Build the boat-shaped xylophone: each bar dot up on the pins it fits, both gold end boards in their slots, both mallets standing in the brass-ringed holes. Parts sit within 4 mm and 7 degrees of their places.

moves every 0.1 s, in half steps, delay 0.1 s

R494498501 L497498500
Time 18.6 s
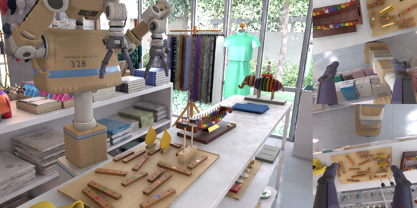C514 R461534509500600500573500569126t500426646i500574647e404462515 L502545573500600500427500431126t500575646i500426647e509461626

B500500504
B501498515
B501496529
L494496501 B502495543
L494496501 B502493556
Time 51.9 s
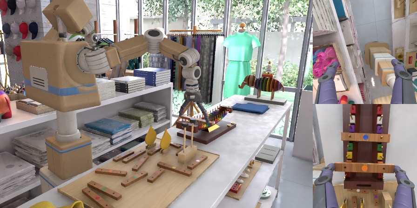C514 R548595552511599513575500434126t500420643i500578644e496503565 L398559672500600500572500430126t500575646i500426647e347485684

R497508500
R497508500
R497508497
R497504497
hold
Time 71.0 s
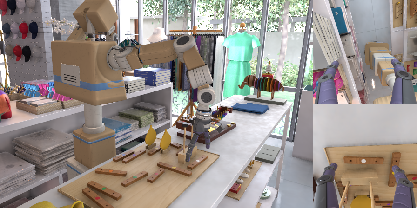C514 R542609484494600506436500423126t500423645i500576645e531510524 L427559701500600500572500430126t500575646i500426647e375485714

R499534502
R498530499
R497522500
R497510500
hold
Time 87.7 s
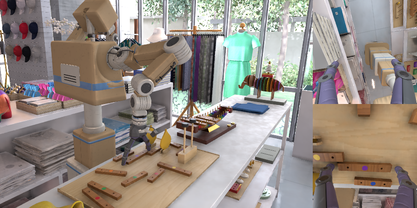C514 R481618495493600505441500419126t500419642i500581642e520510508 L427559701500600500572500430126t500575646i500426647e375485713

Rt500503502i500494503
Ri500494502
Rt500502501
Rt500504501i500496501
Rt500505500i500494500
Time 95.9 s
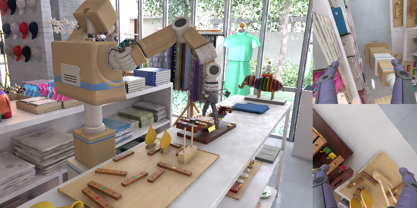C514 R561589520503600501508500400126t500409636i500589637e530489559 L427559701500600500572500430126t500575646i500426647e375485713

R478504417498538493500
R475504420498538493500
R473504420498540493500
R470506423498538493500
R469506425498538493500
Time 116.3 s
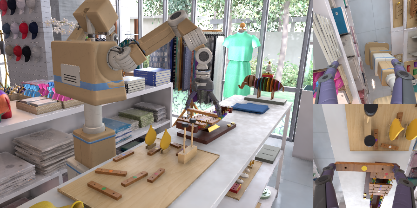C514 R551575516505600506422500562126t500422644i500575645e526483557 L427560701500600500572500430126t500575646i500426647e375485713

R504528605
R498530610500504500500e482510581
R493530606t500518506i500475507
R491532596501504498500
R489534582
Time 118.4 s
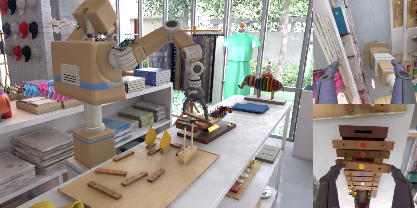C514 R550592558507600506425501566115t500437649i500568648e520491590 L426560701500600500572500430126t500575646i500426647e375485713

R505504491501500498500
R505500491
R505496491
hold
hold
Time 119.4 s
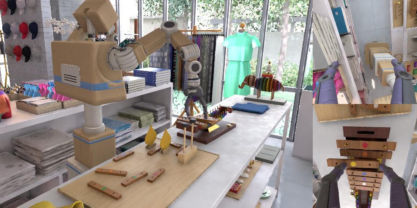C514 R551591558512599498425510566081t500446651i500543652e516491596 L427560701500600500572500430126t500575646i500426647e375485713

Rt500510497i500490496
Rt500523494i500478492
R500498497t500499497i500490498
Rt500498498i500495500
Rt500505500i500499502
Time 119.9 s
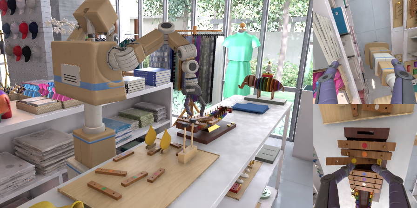C514 R550591558515599493426516565043t500465647i500524645e513492600 L427560701500600500572500430126t500575646i500426647e375485713

Rt500505500i500496501
R497496497499500502500t500505500i500495500
R492494494491500508500t500505500i500495500
R488494490481500513500i500494500
R485494490478502518500t500505500i500495500
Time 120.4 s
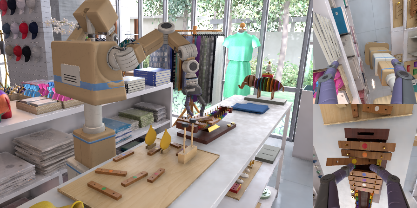C514 R550590558512599491425515565036t500466646i500519647e513493601 L427560701500600500572500430126t500575646i500426647e375485713

R486492491479502516500t500506500i500495500
R492494494t500506500i500494500
Rt500506500i500495500
Rt500506500i500494500
Rt500506500i500494500
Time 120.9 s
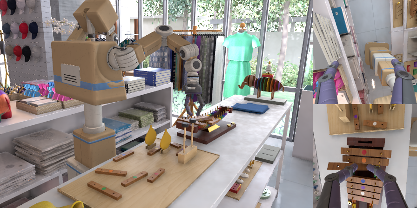C514 R547589556502597478424516563019t500475646i500511647e510496605 L427560701500600500572500430126t500575646i500426647e375485713

Rt500506500i500494500
Rt500506500
Rt500506500
R498500499t500506500
Rt500506500
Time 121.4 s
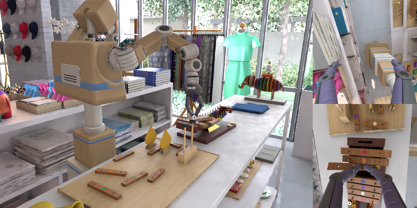C514 R547590556502597478424516563003t500484646i500504647e510496605 L427560701500600500572500430126t500575646i500426647e375485713

Rt500506500
Rt500506500
Ri500499499
R497492497497500503500t500506497i500492496
R495484496492500506500t500503498i500495497
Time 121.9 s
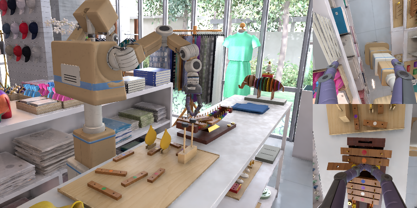C514 R548590556502597478424516563000t500492647i500505647e510496605 L427560701500600500572500430126t500575646i500426647e375485713

R492480494484502510500t500503498i500494497
R492476491477502515500
R493480489475502518500
R492490488476502516500
R492500491479502513500
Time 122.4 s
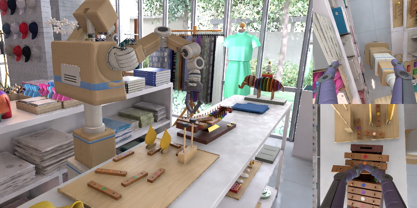C514 R546585554491593464423517562000t500492646i500505647e508498608 L427560701500600500572500430126t500575646i500426647e375485713

R494506492484502510500i500495498
R495508496
R497504497497500503500t500503498
hold
hold
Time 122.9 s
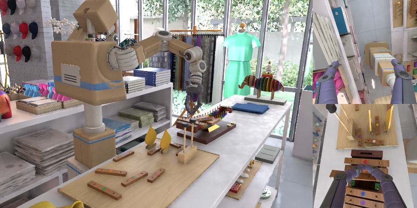C514 R545587553484587453423518561000t500492646i500505647e509502609 L427560701500600500572500430126t500575646i500426647e375485713

R500494500508504496500t500503499
R502492501517506496500i500496498
R502492501519508495500
R503494500519506495500
R500496500511504496500t500502498
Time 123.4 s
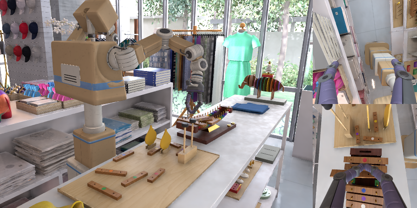C514 R545586553484590460425515564000t500491646i500505647e511499606 L427560701500600500572500430126t500575646i500426647e375485713

R498496499504502498500
hold
hold
R497490497495500503500t500503499
R497484497491500508500
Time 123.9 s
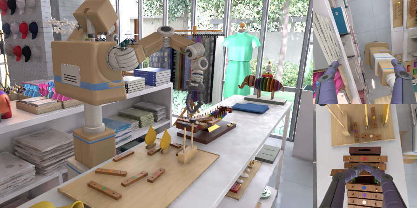C514 R546586553485593467427512567000t500491645i500504646e512497604 L427560701500600500572500430126t500575646i500426647e375485713

R497478497484500513500
R497476495479500516500
R495480493475500521500
R495486493474500522500
R495494493475500521500
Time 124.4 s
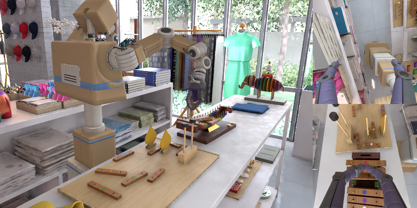C514 R545581552474584453425513565000t500491645i500504646e513499605 L427560701500600500572500430126t500575646i500426647e375485713

R497502495478500518500
R497508495481500513500
R497512495487500510500
R495508496t500502499
hold
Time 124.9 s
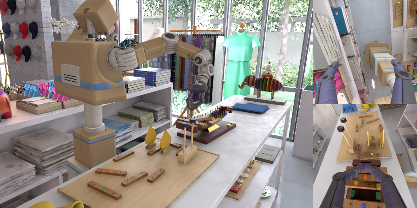C514 R544581551462569439423514562000t500491645i500504646e517506604 L427560701500600500572500430126t500575646i500426647e375485713

hold
hold
hold
R498486499
R498478499
R497482497
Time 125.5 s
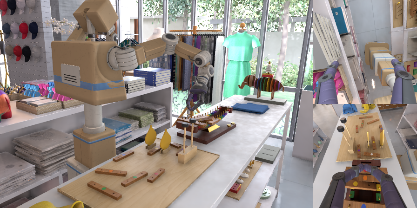C514 R544581551462569438423513562000t500491645i500504646e517506604 L427560701500600500572500430126t500575646i500426647e375485713

hold
hold
hold
R498478499
R498460499501500498500
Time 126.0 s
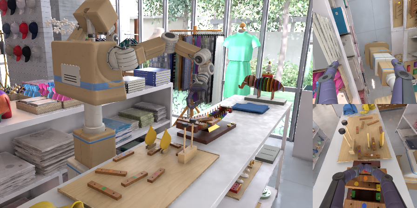C514 R544579551462569438423513562000t500491645i500504646e516505604 L427560701500600500572500430126t500575646i500426647e375485713

R497458497509500492500
R497468497519500487500
R497490497527498480500
R498512496529498477500
R498524496528500476500
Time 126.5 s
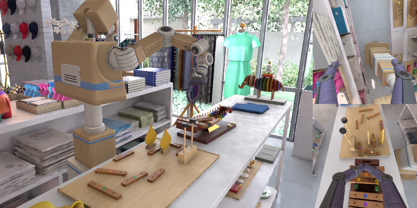C514 R545573551471581449424513564000t500491645i500504646e512497604 L427560701500600500572500430126t500575646i500426647e375485713

R498526496526500478500
R498524496520498483500
R500522497515498489500
R498514499
hold
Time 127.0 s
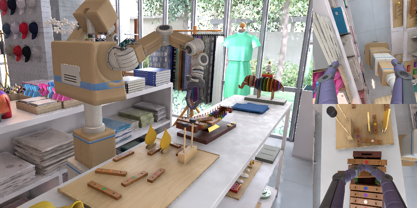C514 R545580551484592464425512565000t500491645i500504646e511495604 L427560701500600500572500430126t500575646i500426647e375485713

hold
hold
R491492498490500510500
R488486498482500516500
R491488498486500514500
hold
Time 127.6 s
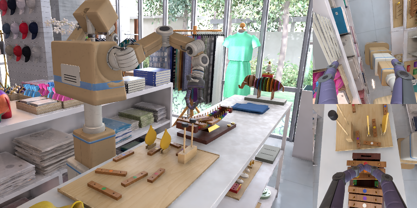C514 R544580551480590461425512565000t500491645i500504646e511497605 L427560701500600500572500430126t500575646i500426647e375485713

R497498497
hold
hold
R498492499496500502500
R498486499492500506500
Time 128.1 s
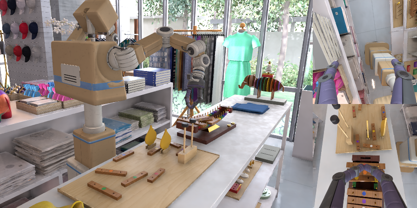C514 R543579550476587457424511564000t500491645i500504646e511497605 L427560701500600500572500430126t500575646i500426647e375485713

R498480499485500511500
R497478497482500516500
R498480496478500521500
R498486496475500524500
R498496496476500519500
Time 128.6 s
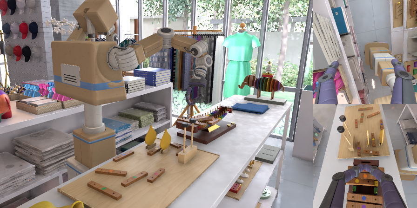C514 R543574550467577446423511563000t500491645i500504646e513499604 L427560701500600500572500430126t500575646i500426647e375485713

R497502497480500517500
R497508497484500513500
R497510497490500510500
R497508497
hold
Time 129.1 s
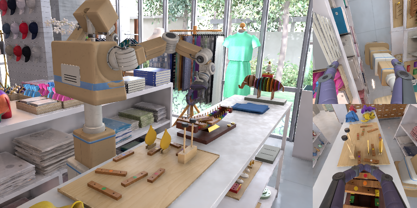C514 R543575550457562434421510561000t500491645i500504646e518505602 L427560701500600500572500430126t500575646i500426647e375485713

R497498497
hold
hold
hold
R497480497
R497466497
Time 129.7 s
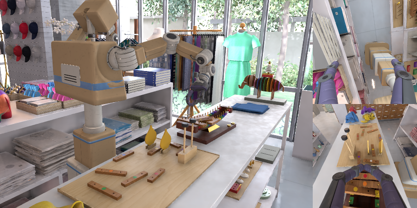C514 R543576549456561434421510561000t500491645i500504646e518506602 L427560701500600500572500430126t500575646i500426647e375485713

R496474499
R496490499
R498496499
hold
R497496497
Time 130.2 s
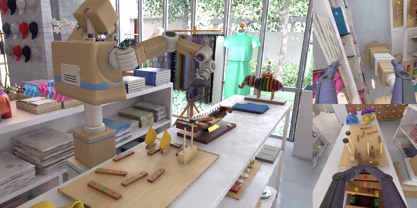C514 R543571549456561434421510561000t500491645i500504646e517503602 L427560701500600500572500430126t500575646i500426647e375485713

R496490499
R496484499
R497486497
hold
hold
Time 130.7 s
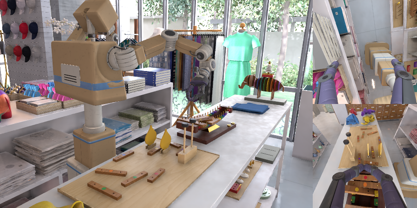C514 R543569549456561434421510561000t500491645i500504646e517502602 L427560701500600500572500430126t500575646i500426647e375485713

hold
R497496497504498501500t500501499i500499499
R498492496512496505500t500494500i500508500
R498488496519492508500t500487501i500517501
R498488493526490509500t500485501i500519501
R498486493532488508500
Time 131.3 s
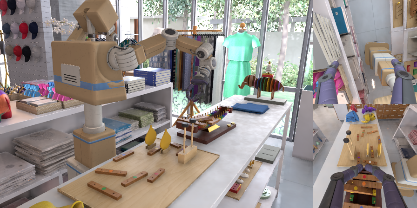C514 R543568549456565438419503559008t500485646i500510646e517500600 L427560701500600500572500430126t500575646i500426647e375485713

R498486493535486508500t500496500i500507500
R499488494535486508500
R499488494533484507500
R499490494533484504500
R500492497534482502500t500501500i500499500
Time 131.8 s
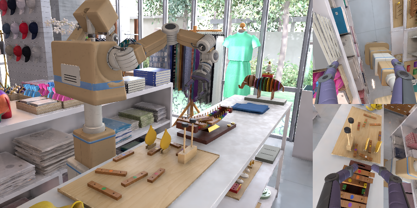C514 R544566548458578454413481546032t500475646i500524647e518493595 L427560701500600500572500430126t500575646i500426647e375485713

R500494497534482500500
R500494497533480498500
R503494497532480496500e498470475
R504496498532480496500
R501498498532478493500
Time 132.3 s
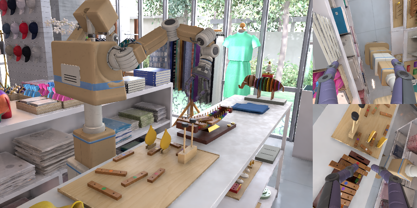C514 R545565548465589472407471523030t500476646i500523647e518487590 L427560701500600500572500430126t500575646i500426647e375485713

R501500498529476490500
R504500498529476487500
R506502499527478486500e496476476
R506504499526476485500
R504504498524476484500e495480478
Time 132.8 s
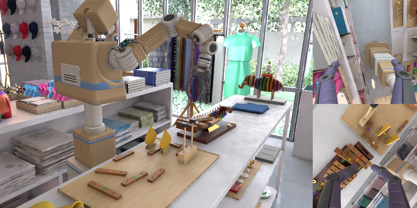C514 R547566549477597492403477495030t500476646i500523647e518482584 L427560701500600500572500430126t500575646i500426647e375485713

R505506497524476481500
R507506498521476478500
R508508496518474476500
R507510498516474474500
R508510496513476475500
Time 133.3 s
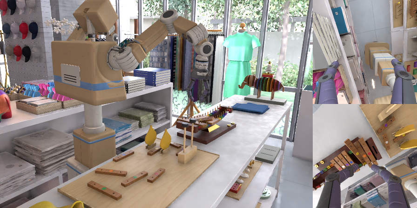C514 R550569549495600508405498470030t500476646i500523647e518479580 L427560701500600500572500430126t500575646i500426647e375485713

R508512496512476473500
R509514495509476471500
R508516494507478469500
R509516492503478468500
R509516492501478467500
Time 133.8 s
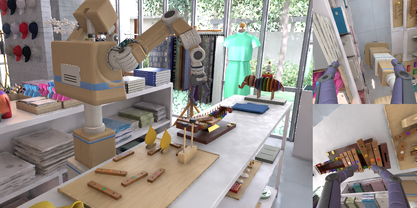C514 R554573548517597519416524451030t500476646i500523647e520480576 L427560701500600500572500430126t500575646i500426647e375485713

R508516491497480466500
R507516488494480466500
R507516488490482468500
R506518487487484469500e510504472
R506518487485486472500e505496465
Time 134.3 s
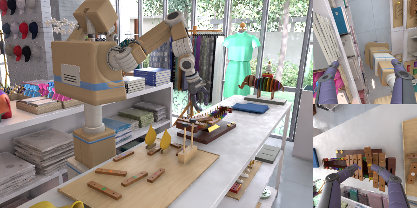C514 R557578546540589521437544436030t500476646i500523647e523482571 L427560701500600500572500430126t500575646i500426647e375485713

R503518487485488474500e510504466
R500520490487490481500e515516479
R501520493490494487500
R498512496
hold
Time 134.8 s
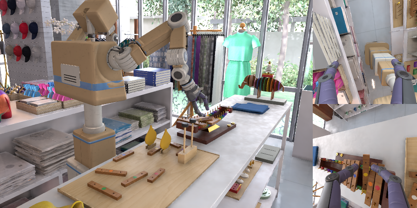C514 R559584543556582515453546425030t500476646i500523647e526484563 L427560701500600500572500430126t500575646i500426647e375485713

R496496499
hold
hold
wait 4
R504508501497500500500
R510520503
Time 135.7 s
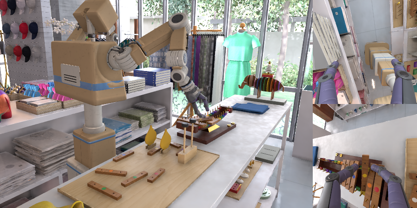C514 R559584542556581515453546425030t500476646i500523647e527485562 L427560701500600500572500430126t500575646i500426647e375485713

R515526504
R515524504
R510518503
R506510502
R502504501
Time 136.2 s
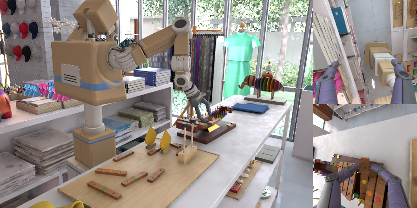C514 R563591543556582514453545424030t500476646i500523647e530490564 L427560701500600500572500430126t500575646i500426647e375485713

hold
hold
hold
Rt500505500i500495500
hold
Rt500505500i500495500
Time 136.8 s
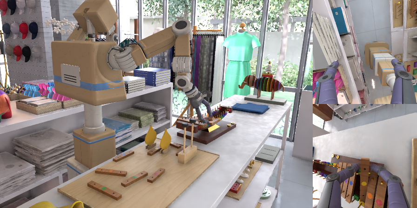C514 R564592544556582514453545424026t500479646i500521647e530491565 L427560701500600500572500430126t500575646i500426647e375485713

Rt500505500i500495500
Rt500505500i500495500
Rt500501500i500498500
Rt500509496i500485494
Rt500518491i500471485
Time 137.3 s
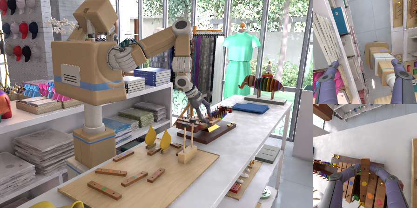C514 R564592544556582514453545424018t500483647i500518648e530491565 L427560701500600500572500430126t500575646i500426647e375485713

Rt500525487i500463478
Ri500465479
R497494500i500464479
R497492500t500524488
R497488500
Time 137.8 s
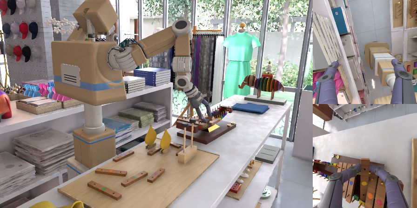C514 R564591544556582514453545424014t500485645i500516646e530491565 L427560701500600500572500430126t500575646i500426647e375485713

R497482500
R499474502
R499468502
R499464502
R497460500
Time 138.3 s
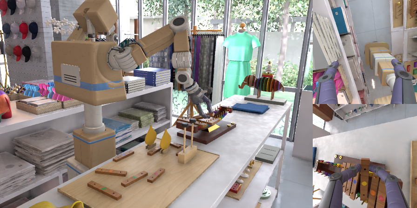C514 R564586544556582514453545424014t500485645i500516646e528488567 L427560701500600500572500430126t500575646i500426647e375485713

R497460500
R497466500
R497478500
hold
R497494497
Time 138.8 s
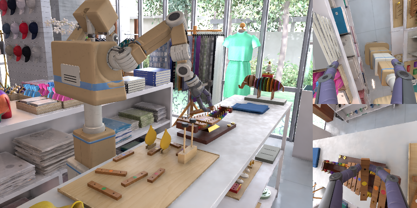C514 R564579544556582514453545424014t500485645i500516646e524482570 L427560701500600500572500430126t500575646i500426647e375485713

hold
hold
R497500487499498504500
R498502475498494512500
R499506457495488519500
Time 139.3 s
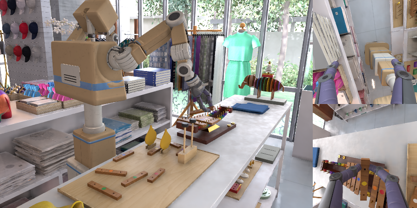C514 R564579543555582514453545424014t500485645i500516646e524482569 L427560701500600500572500430126t500575646i500426647e375485713

R502508444492484525500
R507512438490482528500
R514516439489482529500
R523518444487480531500
R532522451486480530500
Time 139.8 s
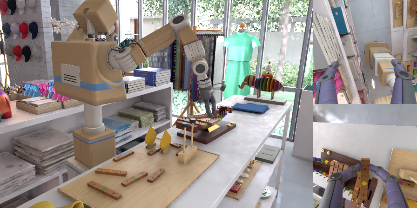C514 R566583529533593514456528415014t500485645i500516646e528487561 L427560701500600500572500430126t500575646i500426647e375485713

R544528459484480528500
R552538465484482528500
R551562472485484524500
R542582480488486518500
R533592486491488511500
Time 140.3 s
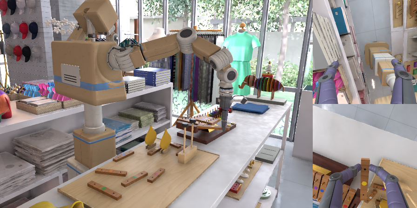C514 R578596518502600504468505406014t500485645i500516646e535501548 L427560701500600500572500430126t500575646i500426647e375485713

R523586491493492505500
R511564496496496502500
R504540501
R500518500
hold
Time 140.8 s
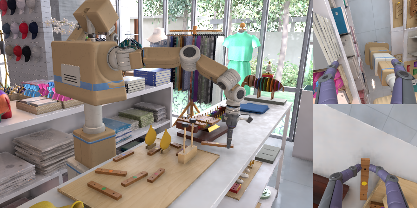C514 R582614516497600500472499404014t500485645i500516646e537520539 L427560701500600500572500430126t500575646i500426647e375485714

R497498500
hold
hold
R496500502
R496504502
R497508500
